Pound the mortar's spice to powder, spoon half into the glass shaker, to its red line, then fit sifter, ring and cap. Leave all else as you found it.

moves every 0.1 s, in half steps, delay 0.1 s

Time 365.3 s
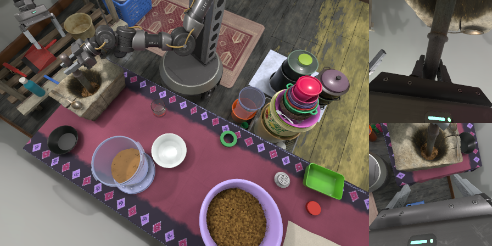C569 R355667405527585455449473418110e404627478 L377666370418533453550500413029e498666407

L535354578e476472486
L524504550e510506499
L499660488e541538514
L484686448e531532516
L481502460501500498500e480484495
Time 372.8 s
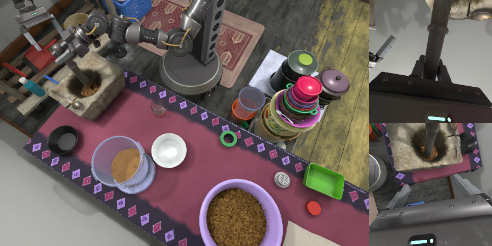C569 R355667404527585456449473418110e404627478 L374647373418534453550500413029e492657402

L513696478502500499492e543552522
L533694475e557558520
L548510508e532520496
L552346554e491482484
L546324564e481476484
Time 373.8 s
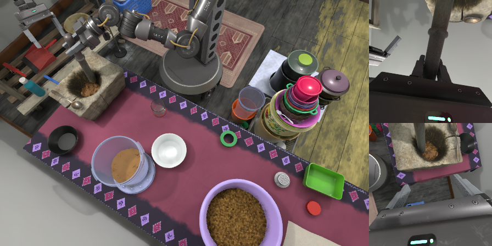C569 R355666406527585455449472418110e404627478 L383658378418534454549500413029e502664402

L485310504e429436482
L494338510
L498528501
L484684477
L497700466
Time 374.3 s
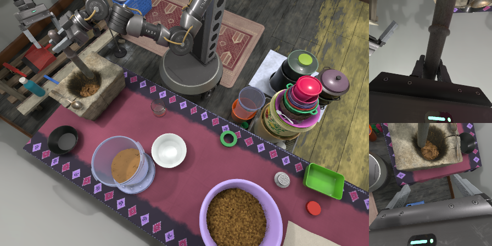C569 R355666406527585455449472418110e404627478 L378643376418534454549501413029e495658400

L534514472e527506485
L570344492e511474462
L582318488e508476467
L575396488
L530564496
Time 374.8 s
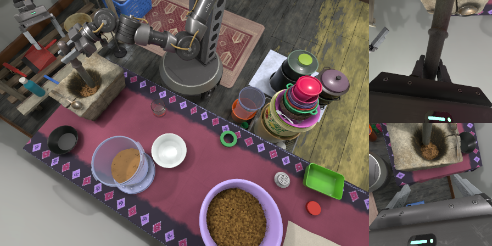C569 R355667405527585455449473418110e404627478 L386644369418535454549500413029e501660397

L472684503
L449664510
L466450513
L493308512
L504324514
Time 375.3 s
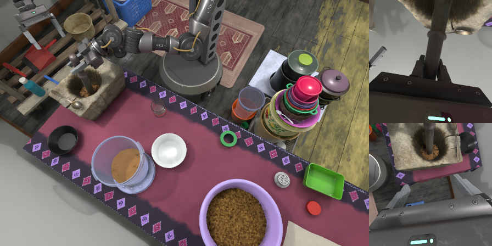C569 R354667405527585455449473418110e404627478 L383662370418535454549501413029e504665401

L498490517
L475674513e520530520
L469696492e518530520
L494506454e493480481
L523334430e469436452
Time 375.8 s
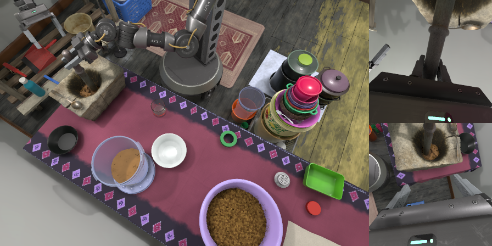C569 R355667406527585455449473418110e404627478 L378664371418533453549500413029e501663402

L532328417
L524462452
L501650510
L487676551
L495500549
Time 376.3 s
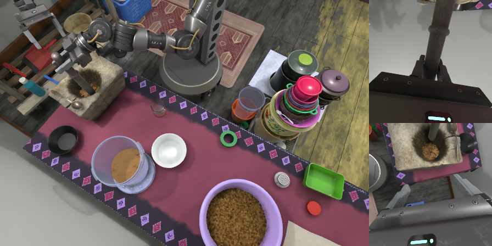C569 R355666405527585455449473418110e404627478 L381652359418534454549502413029e500659397

L509326525
L515322508e456446475
R510494508 L511466520e490486492
L497664534e530542525
L480694526e518544537
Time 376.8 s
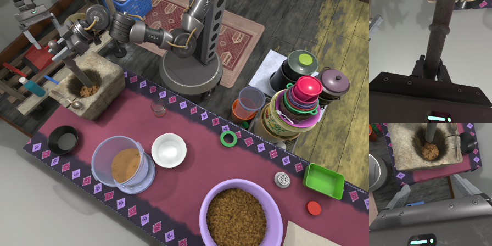C569 R355666406527585455449473418110e404627478 L381643366418534454549501413029e497657398

L461504488e460474505
L450330453e410404472
L443322443e407394471
L467470470
L510656514
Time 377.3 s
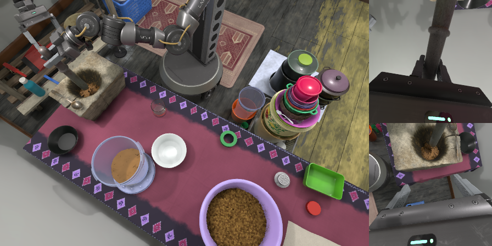C569 R355667405527585455449473418110e404627478 L370642361418535454549500413029e489650398

L542678541
L545496536
L530318513e482454470
L517322502
L520470511
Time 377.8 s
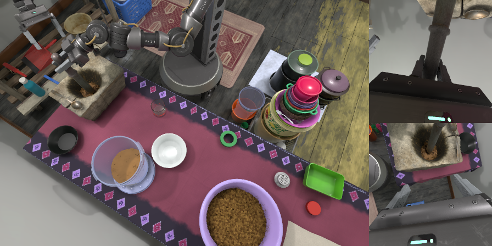C569 R355667405527585455449473418110e404627478 L374650364418535454549501413029e494656399

L525666524
L515694531
L476508533
L438328531e400416498
L418324532e391406502
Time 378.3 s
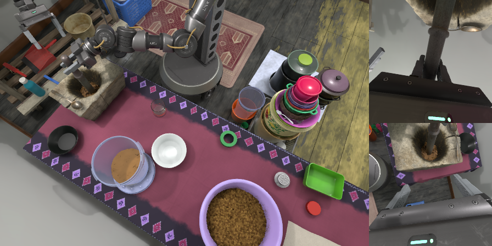C569 R355666405527585455449473418110e404627478 L376663369419535453550499413029e497662402

L449464526e443458513
L514654507e528548521
L560680486e567572511
L559504480e537518482
L527324491e479452468
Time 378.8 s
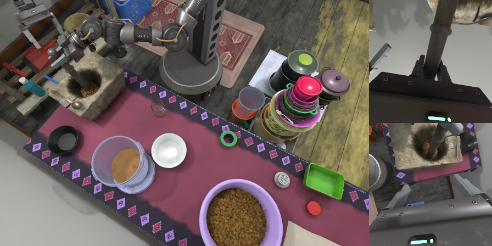C569 R355667406527585455449473418110e404627478 L369664372419534453550498413031e492659404

L505326497
L512472499
L529666494
L544692488
L536502496e520508490
